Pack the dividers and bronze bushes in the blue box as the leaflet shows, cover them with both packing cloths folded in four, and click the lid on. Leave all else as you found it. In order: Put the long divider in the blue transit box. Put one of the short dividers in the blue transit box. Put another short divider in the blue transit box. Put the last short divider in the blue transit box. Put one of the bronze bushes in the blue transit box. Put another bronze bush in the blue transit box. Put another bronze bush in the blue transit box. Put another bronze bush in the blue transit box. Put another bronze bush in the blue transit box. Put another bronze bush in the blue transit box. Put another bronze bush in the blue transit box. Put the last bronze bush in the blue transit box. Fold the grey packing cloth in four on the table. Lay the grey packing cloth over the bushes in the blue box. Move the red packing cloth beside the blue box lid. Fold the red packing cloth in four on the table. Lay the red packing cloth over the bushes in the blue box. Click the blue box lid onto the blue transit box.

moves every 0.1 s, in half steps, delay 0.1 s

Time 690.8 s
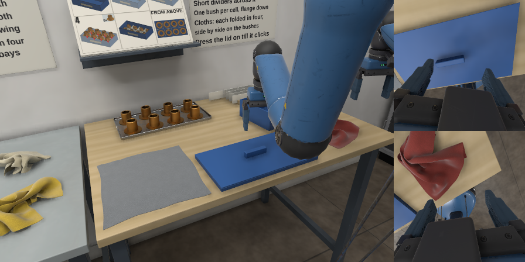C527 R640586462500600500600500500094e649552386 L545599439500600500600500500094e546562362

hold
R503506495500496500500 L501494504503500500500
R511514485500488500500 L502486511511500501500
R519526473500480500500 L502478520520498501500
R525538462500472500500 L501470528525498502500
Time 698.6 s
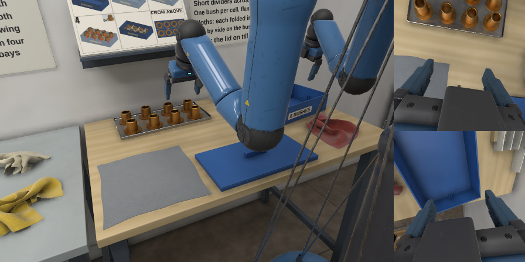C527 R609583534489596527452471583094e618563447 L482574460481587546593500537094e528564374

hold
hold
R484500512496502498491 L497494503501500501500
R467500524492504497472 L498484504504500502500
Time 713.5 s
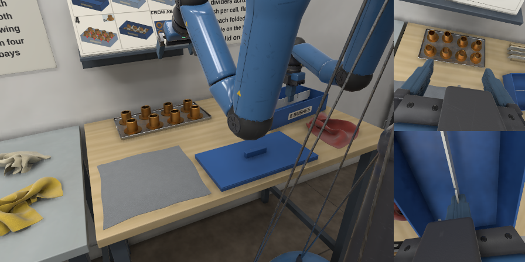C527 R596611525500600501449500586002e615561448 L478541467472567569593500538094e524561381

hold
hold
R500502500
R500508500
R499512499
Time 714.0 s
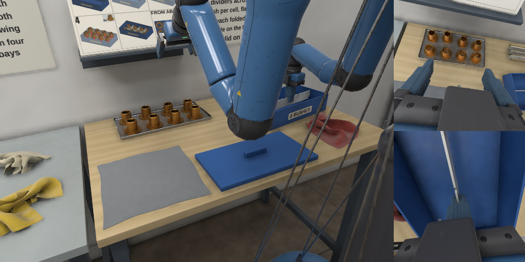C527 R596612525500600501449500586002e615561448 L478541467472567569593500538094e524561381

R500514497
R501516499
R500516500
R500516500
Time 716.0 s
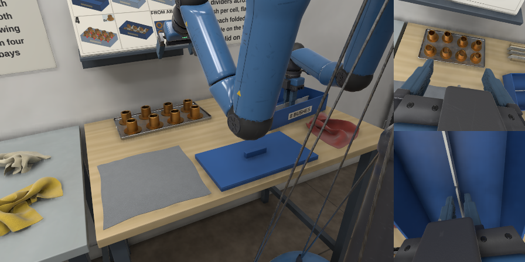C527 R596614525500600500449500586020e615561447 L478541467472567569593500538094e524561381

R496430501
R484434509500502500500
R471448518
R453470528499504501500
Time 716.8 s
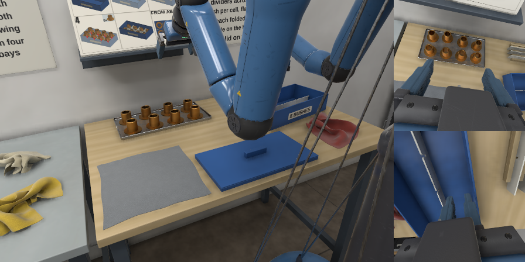C527 R578598536500600500454500589020e606556463 L478541467472567569593500538094e524561381

R430498541500506500500
R430498541501506501500
R428500542501506501500
R431502543501506501500
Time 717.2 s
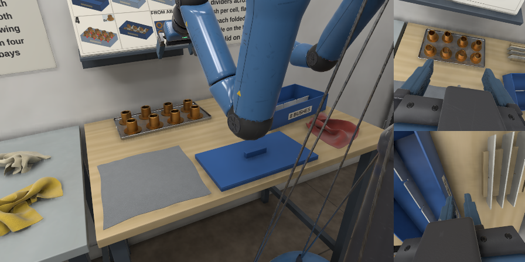C527 R561599545500600500458500591020e597549475 L478541467472567569593500538094e524561381

R435508541501506501500
R449526539500504500500
R467542538500502500500
R481544530
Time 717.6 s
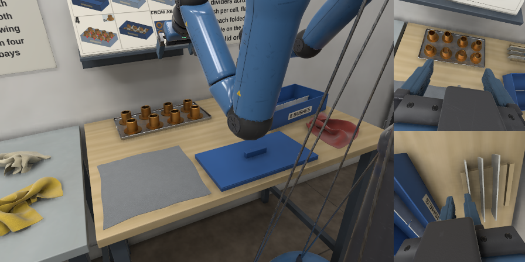C527 R550604554501600499461501592020e589539485 L478541467472567569593500538094e524561381

R492536521
R498520513
hold
hold
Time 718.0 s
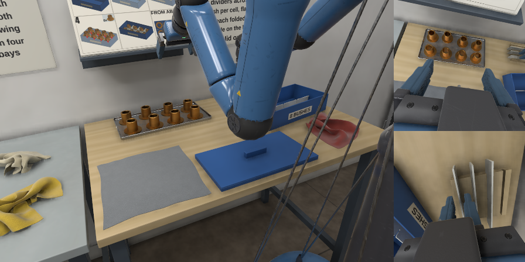C527 R549609558500600500461500592020e587535489 L478541467472567569593500538094e524561381

hold
R501500499
hold
R500502500
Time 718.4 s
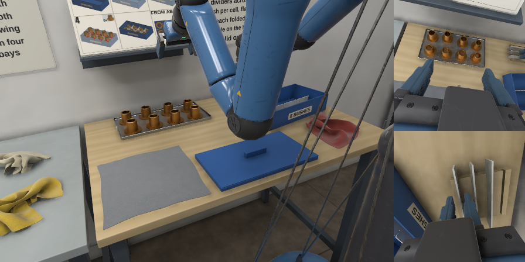C527 R549609557500600500461500592020e587536489 L478541467472567569593500538094e524561381

R500508500
R500514500
R500518500
R500522500
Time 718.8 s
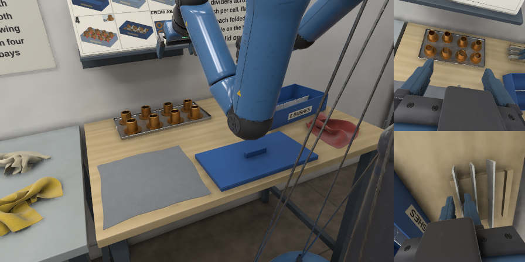C527 R549612557500600500461500592020e587535490 L478541467472567569593500538094e524561381

R500524497
R500520497
R500514500
R500508500
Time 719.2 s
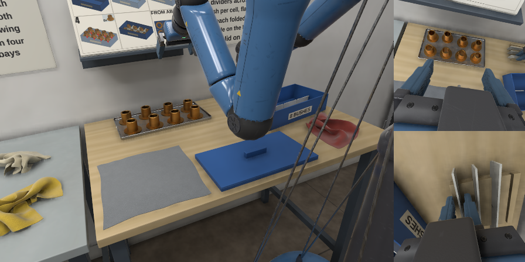C527 R549617557500600500461500592020e586533491 L478541467472567569593500538094e524561381

hold
hold
hold
R500500500500500500480
hold
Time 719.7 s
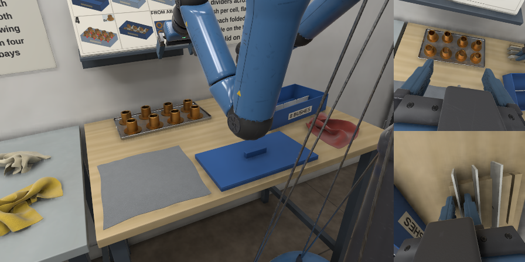C527 R549617557500600500461500592020e586533491 L478541467472567569593500538094e524561381

hold
hold
hold
hold
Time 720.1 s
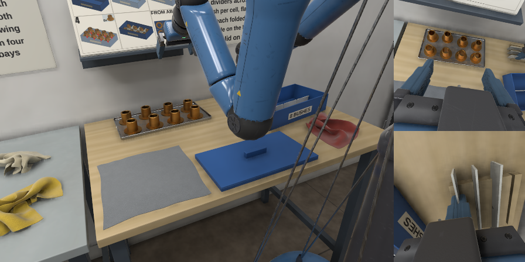C527 R549617557500600500461500592002e586533491 L478541467472567569593500538094e524561381

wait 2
R501480499
R500458500
R500436500
R501422499500502500500
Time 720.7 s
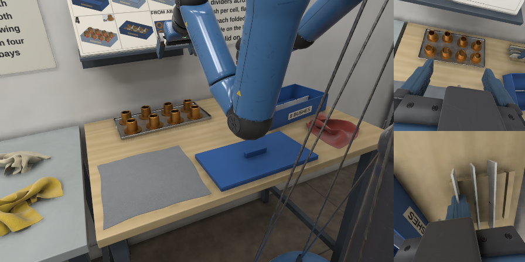C527 R549609557500600500461500592002e587536488 L478541467472567569593500538094e524561381

R503428495500504500500
R505442488499510499500
R508464479499520499500
R513486472500528500500
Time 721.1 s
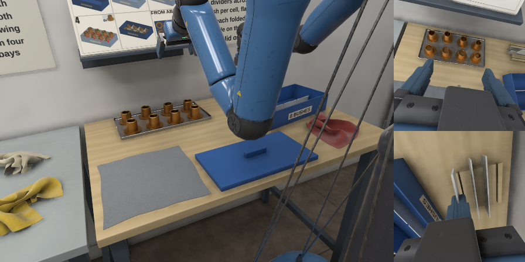C527 R550596555500600501469500595002e589540485 L478541467472567569593500538094e524561381

R515498468499532501500
R513498467499534501500
R515498465500534500500
R515500465499534499500
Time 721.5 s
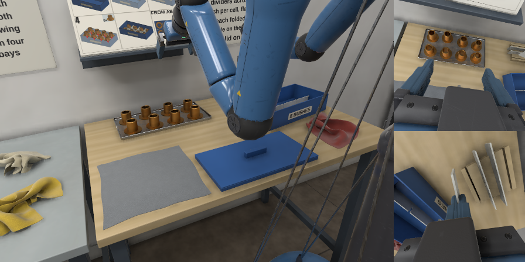C527 R553595547500600501495499600002e593546478 L478541467472567569593500538094e524561381

R513500467499534499500
R513500467500532500500 L500500500
R515500465500532500500
R515500465500534500500
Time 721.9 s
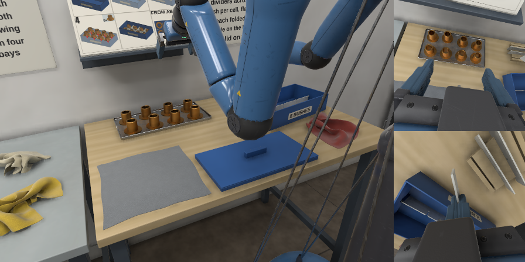C527 R556596540500600500520500598002e596550471 L478541467472567569593500538094e524561381

R513500467500534500500
R513500467500532500500
R515500465499532499500
R513498467497532500500
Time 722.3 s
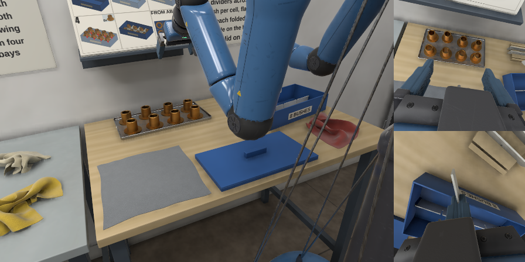C527 R559596532500600501545499589002e599554465 L478541467472567569593500538094e524561381

R515498468499532501500
R516500467500534500500
R515500465500534500500
R513498467500532500500
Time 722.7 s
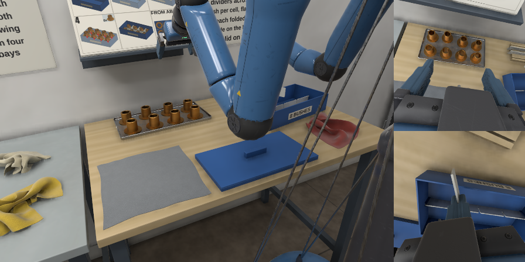C527 R562595525500600500567500575002e603557459 L478541467472567569593500538094e524561381

R513500467500532500500
R513500467500532500500
R513500472500528500500
R510502478499524499500
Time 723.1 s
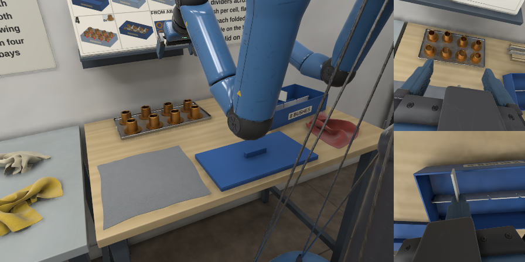C527 R565595518500600501582500557002e606559453 L478541467472567569593500538094e524561381

R506510486499514499500
R503516495
R500510497500502500500
hold
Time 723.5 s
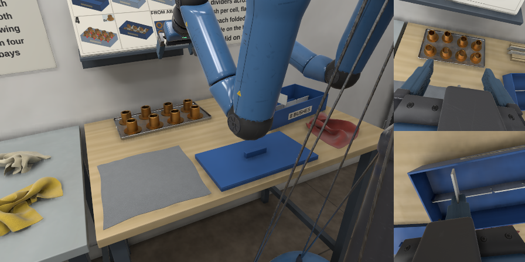C527 R566598516500600500586500551002e607560451 L478541467472567569593500538094e524561381

R500500500
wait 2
R501502501
R503506503500498500500
R503514503
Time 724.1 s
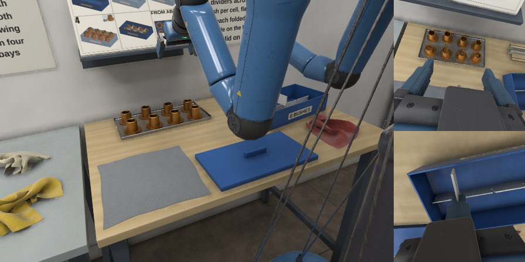C527 R566598516500600500586499551002e607560451 L478541467472567569593500538094e524561381

R500522500
R500528500
R501530499
R501526499
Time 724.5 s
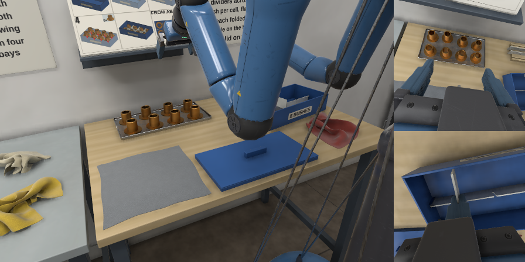C527 R566604516501600500586499551002e608560450 L478541467472567569593500538094e524561381

R500522500
R500518500
R500514500
R500514500
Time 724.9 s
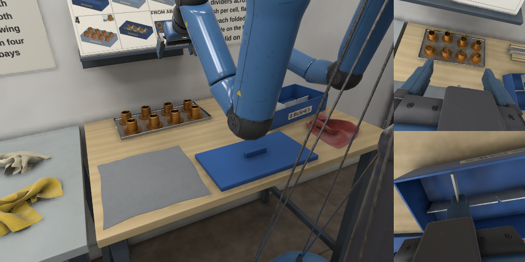C527 R567609516501600500586499551002e608560449 L478541467472567569593500538094e524561381

R500514500
R500516500
R500520500
R500522500
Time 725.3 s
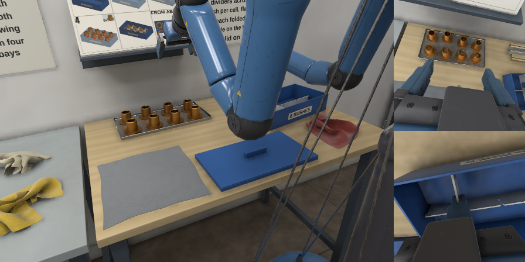C527 R566612516501600500586499551002e609560449 L478541467472567569593500538094e524561381

R500522500
R500518500
R500514500
R501510499
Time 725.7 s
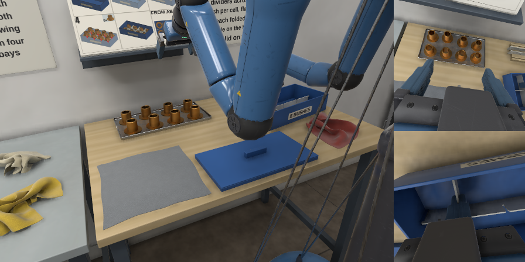C527 R566617517500600500586499551002e609560449 L478541467472567569593500538094e524561381

R501508499
hold
R500504500
hold
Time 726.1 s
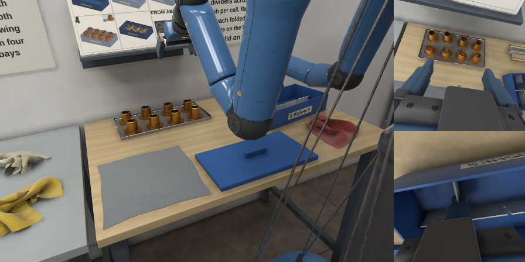C527 R567618516500600500586499551002e609560449 L478541467472567569593500538094e524561381

hold
R500504500500500500518
R500502500
hold
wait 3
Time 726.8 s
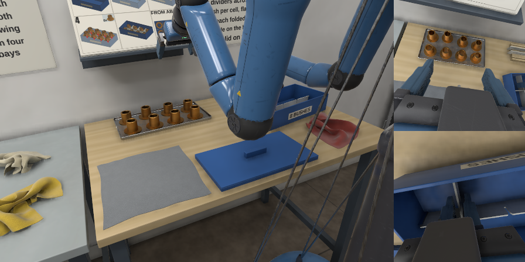C527 R566618517501600500586499551020e609560449 L478541467472567569593500538094e524561381

hold
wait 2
R500480500
R500456500
R500434500
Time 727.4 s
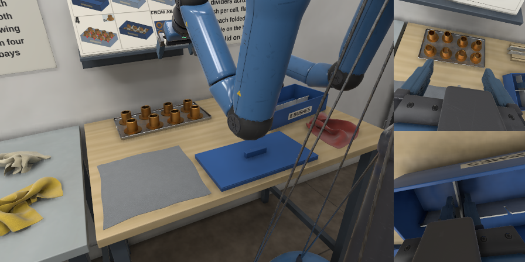C527 R566615516500600500586499551020e609560449 L478541467472567569593500538094e524561381

R499420501499498501500
R495430510499492501500
R492450521500484500500
R487474530500474500500
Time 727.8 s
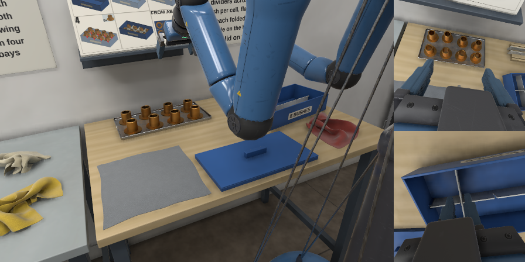C527 R566600518500600500583500555020e606559452 L478541467472567569593500538094e524561381

R484490539500468500500
R482498540500466500500
R482500540500464500500
R482498540500464500500
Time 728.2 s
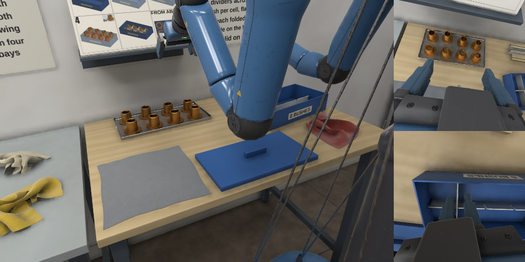C527 R562598526500600500567500574020e602556460 L478541467472567569593500538094e524561381

R483498542501464499500
R482500543501464499500
R481500541500464500500
R482498540500466500500
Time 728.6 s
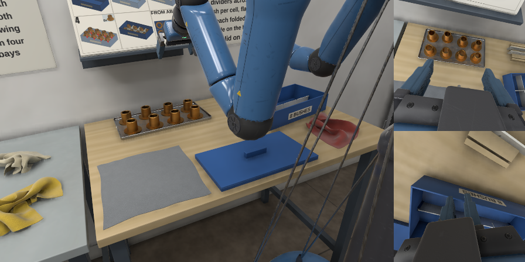C527 R558598536500600500544500590020e597552469 L478541467472567569593500538094e524561381

R483498542501466501500
R483498542501464501500
R482498543500464500500
R481498541500466500500
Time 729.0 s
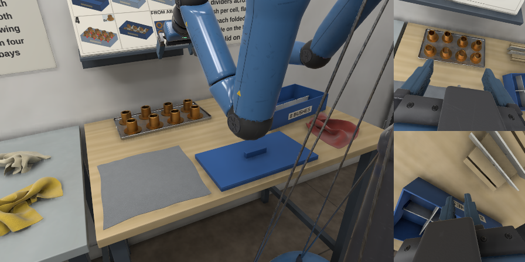C527 R554598545500600500517500598020e593546477 L478541467472567569593500538094e524561381

R482498540501466501500
R483498542501464501500
R483498542500464500500
R481498541501464499500
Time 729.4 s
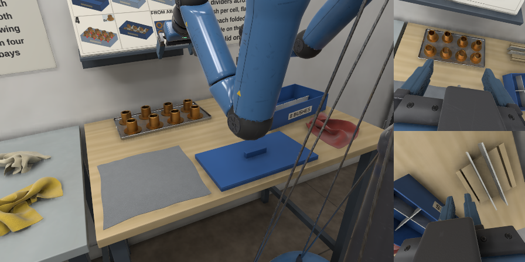C527 R550598554500600500490500600020e589539486 L478541467472567569593500538094e524561381

R481500541503466500500
R482510537501468501500
R487520530500474500500
R493530517500486500500
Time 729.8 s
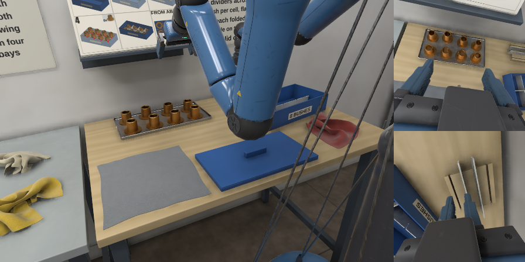C527 R546599563500600500465500594020e584528495 L478541467472567569593500538094e524561381

R498536507
R500524500
hold
hold
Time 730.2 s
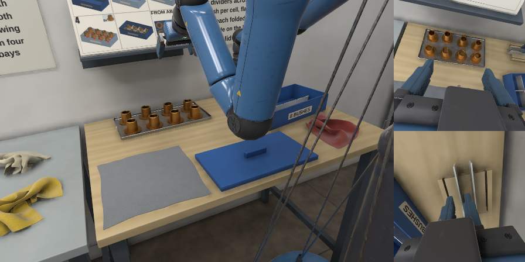C527 R546605565500600500462500592020e583525497 L478541467472567569593500538094e524561381

hold
R500500500 L500500500
R500510500e501512499 L500510500e500510500
R500526500e501528499 L500526500e500526500
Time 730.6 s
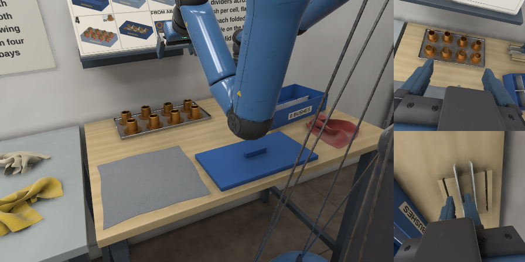C527 R546605565500600500462500592020e583526497 L478542467472567569593500538094e524562381

R500540500e500538500 L500540500e500538500
R500544500e499540501 L500544500e501542499
R500540500e500542500 L500540500e500542500
R500528500e501538499 L500528500e497534505
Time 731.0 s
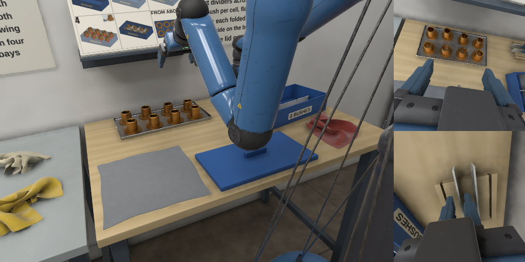C527 R546615564500600500462500592020e583535497 L478551467472567569593500538094e524571381

R500512500e501520499 L501512499
hold
hold
hold
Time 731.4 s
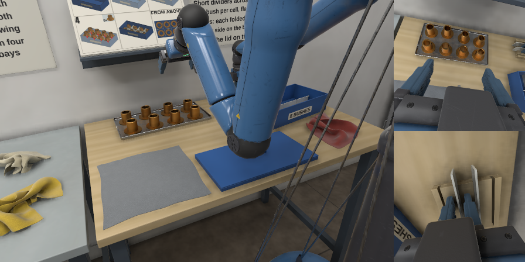C527 R546617565500600500462500592020e583537497 L478553467472567569593500538094e524573381

hold
R500500500500498500480
hold
hold
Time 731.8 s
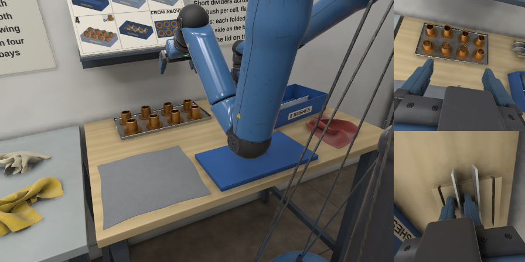C527 R546617565500600500461500592014e583537497 L478553467472567569593500538094e524573381

hold
hold
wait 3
R500494500e500496500 L500494500
R500482500e500482500 L500482500e499482501
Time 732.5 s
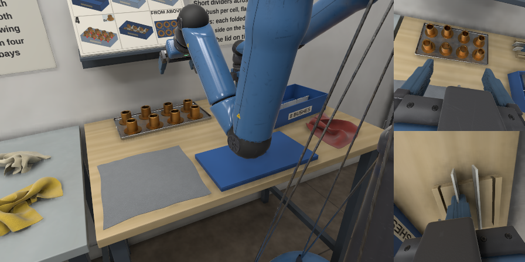C527 R546617564500600500461500592002e583537497 L478553467472567569593500538094e524573381

R500466500e501470499 L500466500e499466501
R501454499e500464497 L501456499e498460504
R501454499e500464497 L500454497e498458504
R501464499e500460500 L499462499e501460499
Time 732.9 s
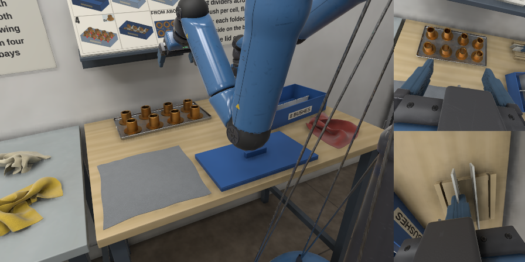C527 R546609565500600500461500592002e583530497 L478545467472567569593500538094e523565382

R500478500e497464503 L500478500e505470493
Re499484501
hold
R500500500
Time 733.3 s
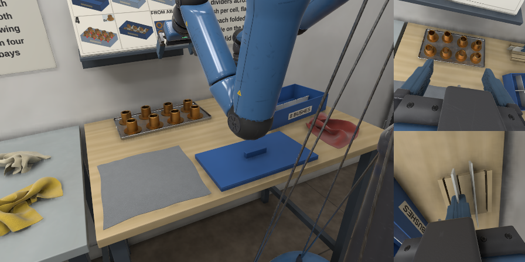C527 R546605564500600500461500592002e583525497 L478541467472567569593500538094e524561381

hold
hold
R500478500
R501460499500502500500
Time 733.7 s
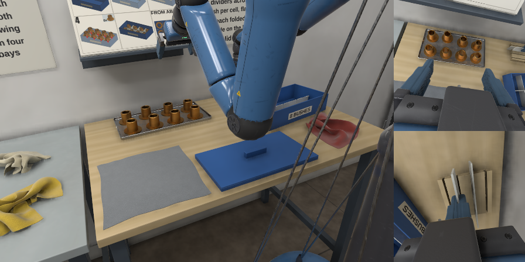C527 R546605565500600500461500592002e583526496 L478541467472567569593500538094e524561381

R509456492500510500500
R518462481500518500500
R527478473500526500500
R533494468499534499500
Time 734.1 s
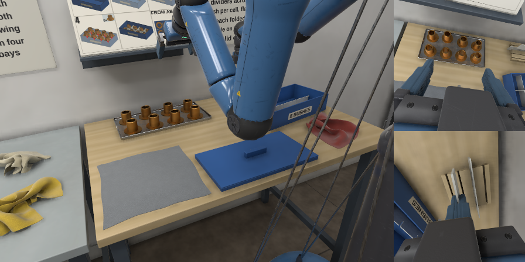C527 R548596562500600501470499595002e587535490 L478541467472567569593500538094e524561381

R535500467499536499500
R535500467500536500500
R535500467500536500500
R533500468500536500500
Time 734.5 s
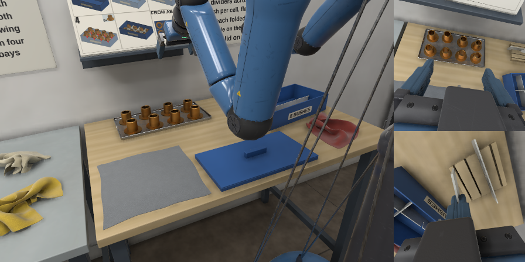C527 R556595555500600501498499600002e593543482 L478541467472567569593500538094e524561381

R533500468497534500500
R535500467497534500500
R535500467500536500500
R533500468500536500500
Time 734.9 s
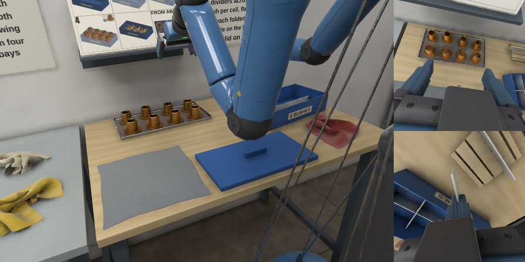C527 R563595547500600500525500597002e598549475 L478541467472567569593500538094e524561381

R533500468499534499500
R533500468500534500500
R533498468500536500500
R533498468500536500500
